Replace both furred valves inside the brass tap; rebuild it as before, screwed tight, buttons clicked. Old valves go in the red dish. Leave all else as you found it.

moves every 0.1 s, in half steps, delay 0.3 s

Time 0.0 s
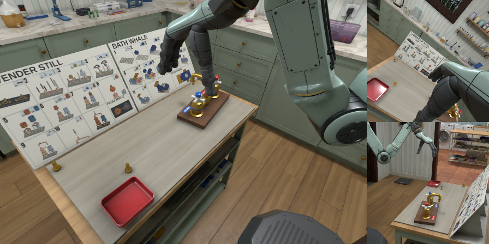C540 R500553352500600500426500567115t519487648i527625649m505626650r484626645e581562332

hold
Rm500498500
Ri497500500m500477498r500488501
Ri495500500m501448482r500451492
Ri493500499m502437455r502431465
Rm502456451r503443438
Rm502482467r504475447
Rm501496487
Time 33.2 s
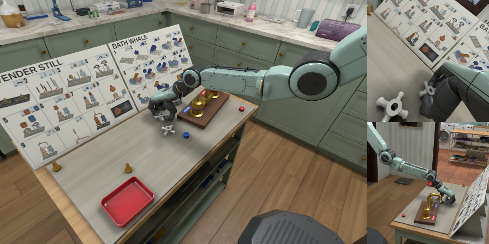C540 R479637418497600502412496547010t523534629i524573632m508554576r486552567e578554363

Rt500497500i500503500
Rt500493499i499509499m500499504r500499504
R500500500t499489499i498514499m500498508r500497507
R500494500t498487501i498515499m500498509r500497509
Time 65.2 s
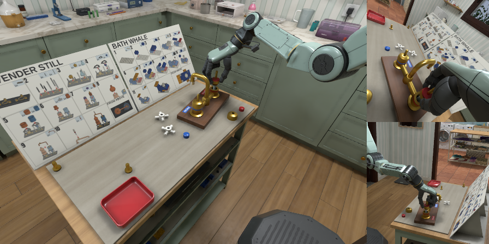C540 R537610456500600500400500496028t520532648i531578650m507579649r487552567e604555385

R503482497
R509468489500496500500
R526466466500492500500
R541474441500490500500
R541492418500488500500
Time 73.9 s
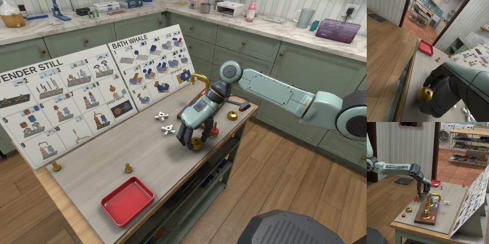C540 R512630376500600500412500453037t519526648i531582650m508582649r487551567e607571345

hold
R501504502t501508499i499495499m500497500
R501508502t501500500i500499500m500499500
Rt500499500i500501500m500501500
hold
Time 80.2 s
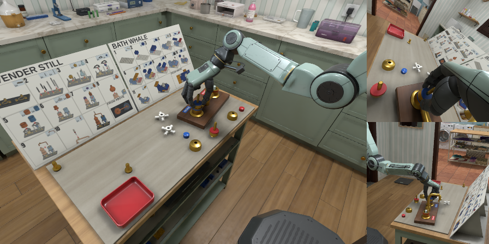C540 R515617420500600500403500477027t518531648i532576650m508578650r487552567e599563366

Rt500499500
Rm500500499
R500498500t500499500i500501500m500500499
R501498496t500496499i500504499m500503499
R503500487t500496500i499507499m500505500r500498505
R500502479t501498500m500506500r500499506
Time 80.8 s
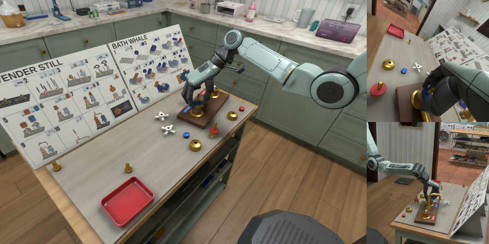C540 R515617420500600500403500478032t518529649i532579651m508580650r487552567e599563366

R486502479t501501500i499503500m500502500r500499506
R478500489t501502500i499500500r500499506
R487500514r500498505
R494500531500500500500t500506500i500499500r500498504
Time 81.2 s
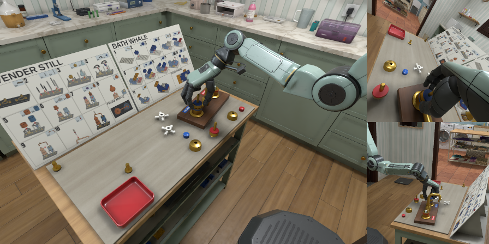C540 R516616418500600500403500478041t518525648i531585650m508585649r487551572e600564364

R488498537
R489498536t497509499
R517498532t497511499r500500501
R537498514t498509499
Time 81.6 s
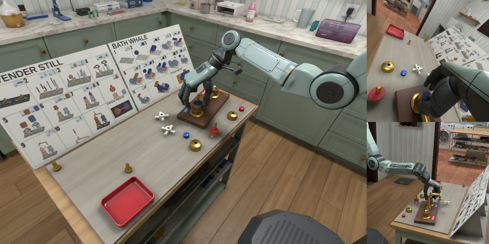C540 R513617419500600500403500478044t522522649i531585650m508585649r487549578e598562366

R531500483t500501500
R517500458t501497500
R517502450i500494499
R506502457i500494499
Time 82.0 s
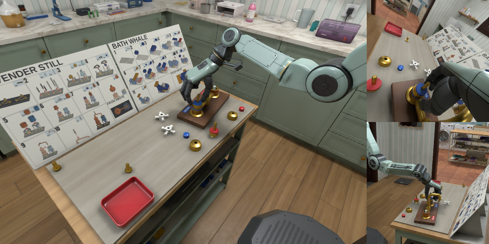C540 R516616425500600500403500478036t519531649i531587650m508585649r487548580e598561369

R476502475t500499500i500498500m500494499
R459500501i500501500m500494499
R473498522m500498500
R491500534m500500501
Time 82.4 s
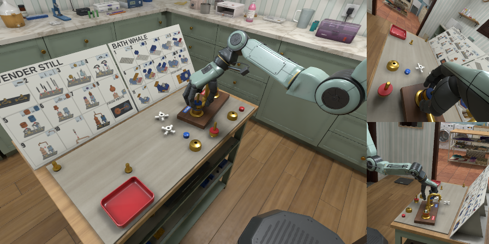C540 R518616416500600501403500478039t519528649i531584650m508589650r487548580e602565362

R488498537
R489498536t495506499m500501500
R517498532t495509499
R538498516t497508499
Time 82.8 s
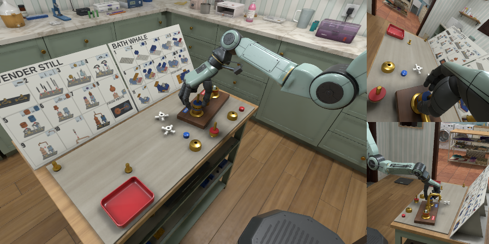C540 R513617419501600500403501478043t523523649i531585650m508584650r487548580e598563366

R531500483t500501500
R517500458t502499500
R516500448t502498500i500494499
R506500455i500493499
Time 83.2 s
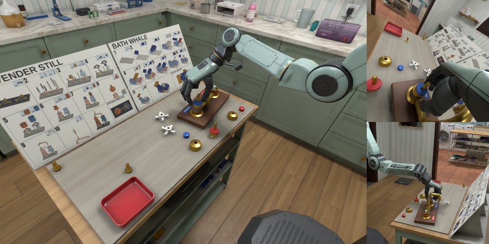C540 R516616425500600500403500478037t518529648i531587650m508585650r487548580e598561369

R475502476i500498500m501494499
R459500501m500494498
R475500522i500501500m500498499
R491500534i500501500m500501500
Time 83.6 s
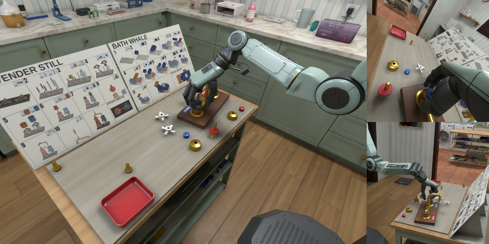C540 R518616416500600501403500478039t519528648i531584649m508589651r487548580e602565362

R486498537m500501501
R489496536t495506499
R517498532t495509499
R538500516t498508499
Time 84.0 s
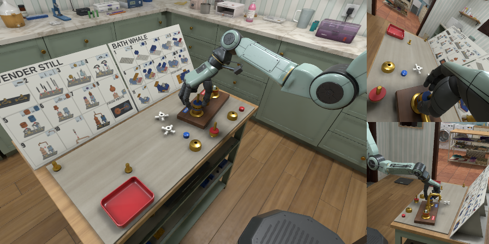C540 R513617419501600500403501478042t523523649i531584650m508584649r487548580e598563366

R531500483t500501500
R517500458t502499500
R516502448i500494500
R506500455t501499500i499493499
